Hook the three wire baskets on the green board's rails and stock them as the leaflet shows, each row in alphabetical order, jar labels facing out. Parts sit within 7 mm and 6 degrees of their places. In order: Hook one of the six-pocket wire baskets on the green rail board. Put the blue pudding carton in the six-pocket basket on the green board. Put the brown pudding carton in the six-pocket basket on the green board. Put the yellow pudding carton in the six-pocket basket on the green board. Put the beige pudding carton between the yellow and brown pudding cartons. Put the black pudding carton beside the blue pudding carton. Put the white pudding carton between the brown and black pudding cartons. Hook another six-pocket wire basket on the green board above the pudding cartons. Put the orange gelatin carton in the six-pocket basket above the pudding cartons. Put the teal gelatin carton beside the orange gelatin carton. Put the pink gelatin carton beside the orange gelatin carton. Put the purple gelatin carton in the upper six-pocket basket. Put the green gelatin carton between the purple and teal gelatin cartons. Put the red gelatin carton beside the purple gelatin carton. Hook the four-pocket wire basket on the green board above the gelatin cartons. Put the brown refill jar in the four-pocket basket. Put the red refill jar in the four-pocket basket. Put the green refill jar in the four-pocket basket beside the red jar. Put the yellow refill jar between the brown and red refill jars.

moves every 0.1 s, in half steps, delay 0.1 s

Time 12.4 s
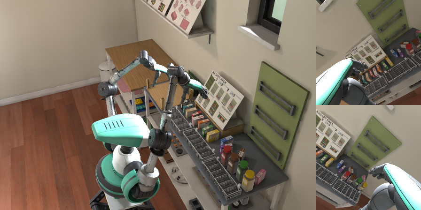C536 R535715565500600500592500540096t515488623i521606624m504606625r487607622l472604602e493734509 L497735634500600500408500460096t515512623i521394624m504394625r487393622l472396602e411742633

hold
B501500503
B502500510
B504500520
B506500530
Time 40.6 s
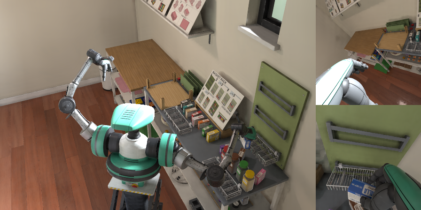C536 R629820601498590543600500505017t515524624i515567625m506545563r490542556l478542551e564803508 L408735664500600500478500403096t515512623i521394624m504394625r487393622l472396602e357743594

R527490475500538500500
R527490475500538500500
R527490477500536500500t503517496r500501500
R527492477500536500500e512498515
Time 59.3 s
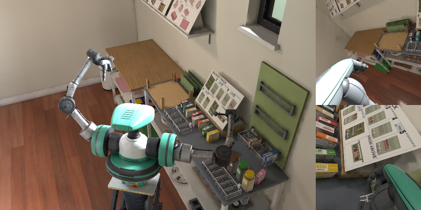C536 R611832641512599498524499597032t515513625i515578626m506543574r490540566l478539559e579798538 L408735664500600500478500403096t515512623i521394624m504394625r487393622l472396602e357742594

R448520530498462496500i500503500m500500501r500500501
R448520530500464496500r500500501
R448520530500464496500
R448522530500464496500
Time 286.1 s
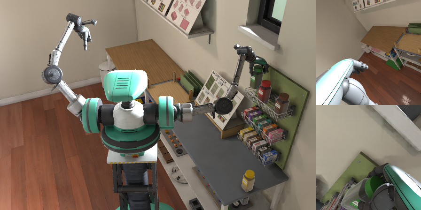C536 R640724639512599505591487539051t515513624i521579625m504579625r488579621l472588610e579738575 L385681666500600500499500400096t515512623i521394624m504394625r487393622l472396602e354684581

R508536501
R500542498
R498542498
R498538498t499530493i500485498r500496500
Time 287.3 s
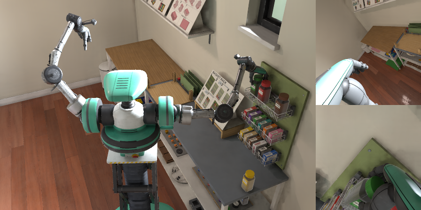C536 R642740639513599505591487539051t514513624i521579625m504579626r487580622l472588610e579745567 L385681666500600500499500400096t515512623i521394624m504394625r487393622l472396602e354684581

Rt500508500i500496500m500497500r500499500
Rt500499500i500501500m500501500r500501500
Ri500502500m500502500r500502500
Rt500499500i500502500m500502500r500502500l500502499
R500502500t500499500i500502500m500502500r500503500l500503499
Rt500495500i500505500m500505500r500506500l500507498
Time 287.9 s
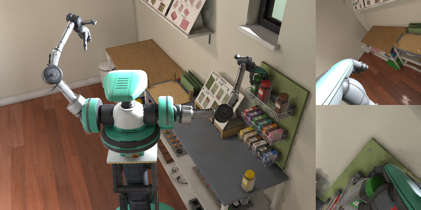C536 R642740639512599504591487539055t514511624i522581625m504581626r487581622l472588610e579745567 L385681666500600500499500400096t515512623i521394624m504394625r487393622l472396602e354684581

Rt501490500i500510500m500510500r500510500l499512495
Rt501493500m500508500r500507500l500509496
Rl500504498
R500496500
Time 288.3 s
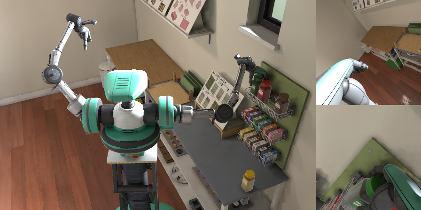C536 R642740639512599504591487539072t515503625i522590625m504590626r487591622l472598606e579745567 L385681666500600500499500400096t515512623i521394624m504394625r487393622l472396602e354684581

R500482500l500498501
R500464500l500496502
R500444500
R498428500l500497502
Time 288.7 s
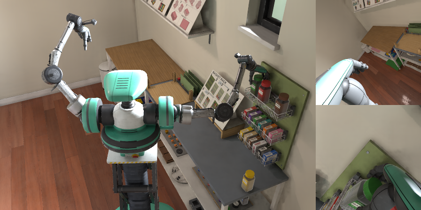C536 R642737639512599504591487539074t515502624i522591625m504591626r487591622l472597606e579743569 L385681666500600500499500400096t515512623i521394624m504394625r487393622l472396602e354684581

R494428499l500498501
R486436496
R469454489
R450474476498500500500
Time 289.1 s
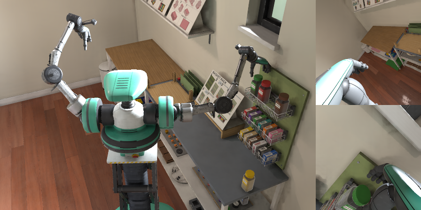C536 R641722639512599505591487539074t515502624i522591625m504591626r487591622l472593608e578736576 L385681666500600500499500400096t515512623i521394624m504394625r487393622l472396602e354684581

R440496461
R440516445498500500500
R447540432496500500500
R458558425
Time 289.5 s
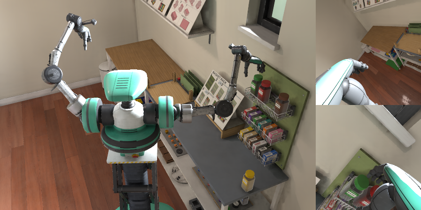C536 R629720631513599504591486540074t515502624i522591625m504591626r487591622l472593608e579741570 L385681666500600500499500400096t515512623i521394624m504394625r487393622l472396602e354684581

R468568422494500501500
R477572421494500501500
R481574421494500499500
R481576421
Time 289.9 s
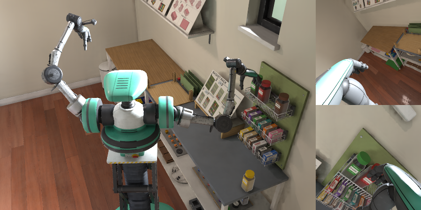C536 R622734615515599501591486540074t515502624i522591625m504591626r487591622l472593608e577757557 L385681666500600500499500400096t515512623i521394624m504394625r487393622l472396602e354684581

R481576421496500500500e457572435
R481576421494500499500e448562426
R483574422e440560429
R483572422496498502500
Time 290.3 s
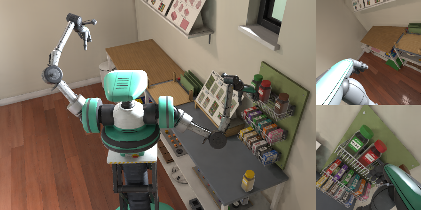C536 R618750598516599498591486540074t515502624i522591625m504591626r487591622l472593608e568773543 L385681666500600500499500400096t515512623i521394624m504394625r487393622l472396602e354684581

R483574422496500500500
R482574424494500499500
R482574426
R482574426496500500500
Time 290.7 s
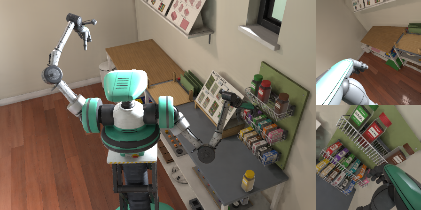C536 R614766582517598495590487541074t515502624i522591625m504591626r487591622l472593608e552786531 L385681666500600500499500400096t515512623i521394624m504394625r487393622l472396602e354684581

R484576424496500498500
R486578424496500498500
R488580428496500500500
R491584433494500499500e411534502
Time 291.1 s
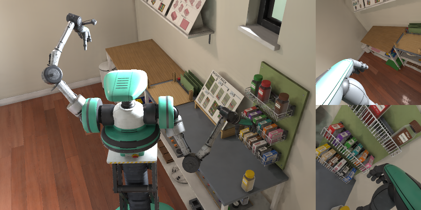C536 R611783566518598493590486542074t515502624i522591625m504591626r487591622l472593608e531797526 L385681666500600500499500400096t515512623i521394624m504394625r487393622l472396602e354684581

R497586437494500499500
R501590440496500500500
R506592446496500498500e443534542
R511596455496500498500e463550576
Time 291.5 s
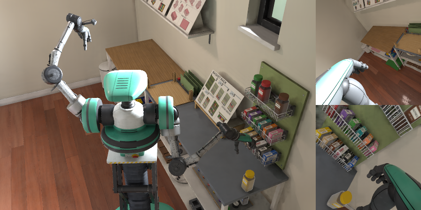C536 R610801552519598490590487542074t515502624i522591625m504591626r487591622l472593608e513803526 L385681666500600500499500400096t515512623i521394624m504394625r487393622l472396602e354684581

R521598472e488550593
R532596487496500500500e505542595
R540588504e517528580
R541578515e519514550
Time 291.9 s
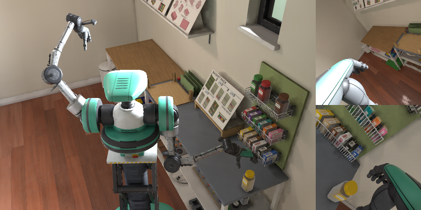C536 R615822545520597489589487543074t515502624i522591625m504591626r487591622l472593608e509813544 L385681666500600500499500400096t515512623i521394624m504394625r487393622l472396602e354684581

R536560516
R529542511
R515520506
R504506502
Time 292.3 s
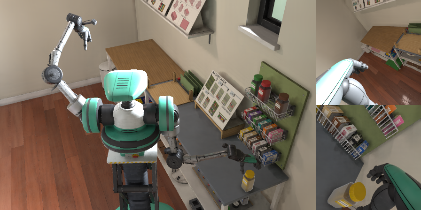C536 R622836548520597488589487543074t515502624i522591625m504591626r487591622l472593608e513815551 L385681666500600500499500400096t515512623i521394624m504394625r487393622l472396602e354684581

hold
hold
R502514502
R504532502502500500500
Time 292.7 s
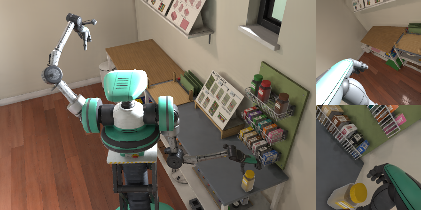C536 R623837549520597488589487543074t515502624i522591625m504591626r487591622l472593608e513815552 L385681666500600500499500400096t515512623i521394624m504394625r487393622l472396602e354684581

R504546504
R504550504
R502548502500500498500
R500542500
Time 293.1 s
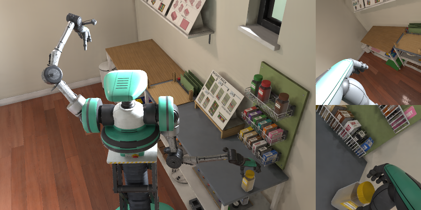C536 R623846549520597489589487543074t515502624i522591625m504591626r487591622l472593608e512815553 L385681666500600500499500400096t515512623i521394624m504394625r487393622l472396602e354684581

R498536500
R498528500
R500514500
hold
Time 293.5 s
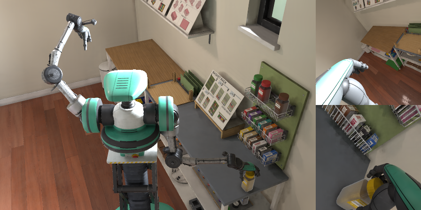C536 R623853549521597489589486543074t515502624i522591625m504591626r487591622l472593608e510815553 L385681666500600500499500400096t515512623i521394624m504394625r487393622l472396602e354684581

hold
hold
Rt500505500i499495500m500495500r501496500l500495501
hold
Ri500495500m500495500r500496500l500495501
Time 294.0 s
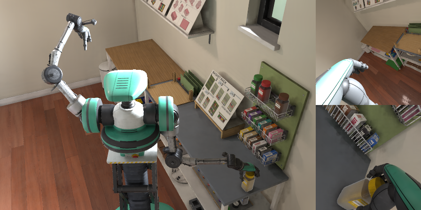C536 R623854550521597489589486543069t515505624i521588625m504588626r488589622l472590609e510815553 L385681666500600500499500400096t515512623i521394624m504394625r487393622l472396602e354684581

Rt500504500i500495500m500495500r500496500l500494500
Rt500504500i500495500m500495500r500496500l500494500
Rt500504500i500495500m500495500r500495500l500495500
Rt500504500i500495500m500494500r500495500l500495500
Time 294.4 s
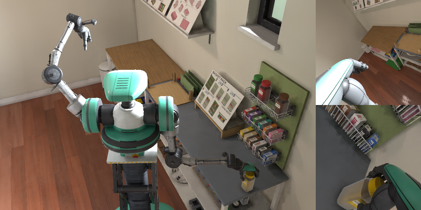C536 R623854549521597489589486543058t515509624i521582625m504582626r488584622l472582609e510815553 L385681666500600500499500400096t515512623i521394624m504394625r487393622l472396602e354684581

Rt500504500i500495500m500499500r500495500l500495500
Rt500500499i500499500m500499500r500494500
Rt501511499i500496500m500497499r500499499
Rt501523497i500490499m500494498r500498499
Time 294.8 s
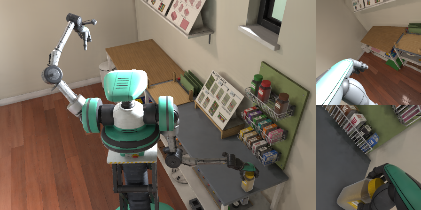C536 R624854550521597489589486543055t515510624i521579625m504580626r487579622l472577609e510815553 L385681666500600500499500400096t515512623i521394624m504394625r487393622l472396602e354684581

Rt502531495i500486498m500492498r500496499
Rt501528495i500485498r500496500
Rt501529494i499483497m500489498l500498500
R500490502e501502508
R500470502
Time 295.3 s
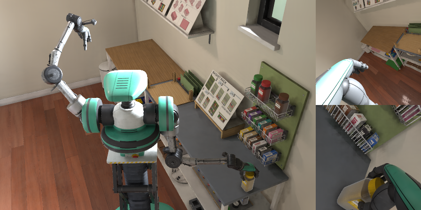C536 R623854549520597489589486543051t515513624i521579625m504579625r487580622l472576609e511815553 L385681666500600500499500400096t515512623i521394624m504394625r487393622l472396602e354684581

R501444508t501530494i500484497m500490498r501496499
R498420514500502500500
R497406524
R497396530
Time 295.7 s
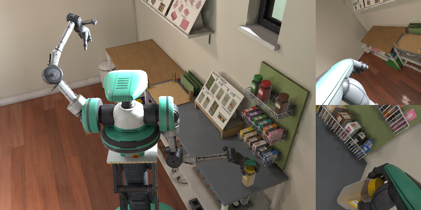C536 R623841552521597488590486542051t516513625i521578625m504579625r488579621l472575609e511816554 L385681666500600500499500400096t515512623i521394624m504394625r487393622l472396602e354684581

R498392534e532496506
R498390536500502500500
R498390538
R496390538
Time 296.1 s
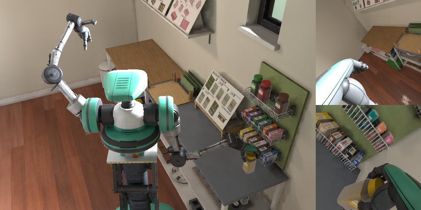C536 R623819559521597488590486541051t516513625i521578625m504578625r488579621l472575609e517815555 L385681666500600500499500400096t515512623i521394624m504394625r487393622l472396602e354684581

R496390536
R496390536
R496390536
R498390536500502500500
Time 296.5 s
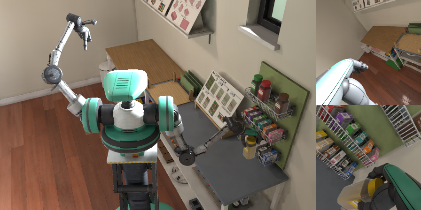C536 R622796566521597488590486541051t516513625i521578625m504578625r488579621l472575609e530811554 L385681666500600500499500400096t515512623i521394624m504394625r487393622l472396602e354684581

R498390536
R496390538
R496394536
R500398534t500530493e578432491
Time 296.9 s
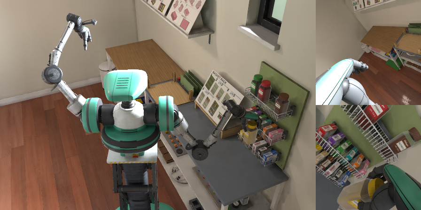C536 R621773573521597487590486540051t516513625i521578625m504578625r488579621l472575609e548802555 L385681666500600500499500400096t515512623i521394624m504394625r487393622l472396602e354684581

R504398535502502500500e569410441
R508396537e563388423
R512394540e557380440
R517396544500500498500e551384476
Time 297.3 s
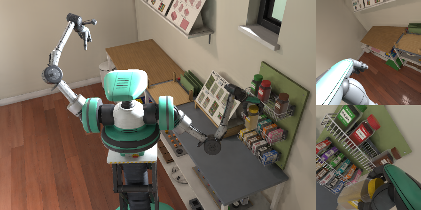C536 R622751581520597487591487539051t516513624i521578625m504579625r488579621l472575609e563783547 L385681666500600500499500400096t515512623i521394624m504394625r487393622l472396602e354684581

R526400551e545396507
R540408557e542406539
R554422556
R567440552
